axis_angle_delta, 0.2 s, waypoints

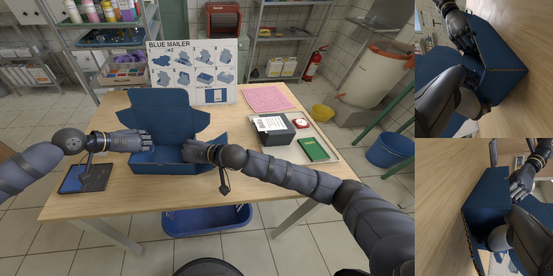R 521 20 19, 71 8 -70, -1 99 11, 0, tips 16 38 125, 21 52 126, 5 51 125, -12 49 121, -28 49 110. L 547 208 46, 63 -8 -77, 8 100 -4, 25, tips 14 -30 123, 21 -72 125, 4 -67 124, -12 -71 122, -28 -73 109. Base. Camera 127 -6 535, 67 -5 -74, -8 -100 0

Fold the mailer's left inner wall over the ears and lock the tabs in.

right position: 0.1 -0.1 -1.1; rotation: -0.06 -1.00 0.04 1.8; gripper: 0.0; thumb: 0.1 1.8 -0.6; index: -0.1 -1.1 -0.4; middle: 0.0 -0.2 -0.1; ring: 0.0 -0.1 -0.1; little: 0.1 -0.1 -0.1
left position: 0.0 -0.2 -0.3; rotation: 0.68 0.73 -0.01 0.7; gripper: 0.1; thumb: 0.4 -2.7 -1.0; index: 0.0 1.2 -0.3; middle: 0.0 0.5 -0.2; ring: 0.0 0.0 0.0; little: 0.0 0.0 0.0
base: 0.0 0.0 0.0
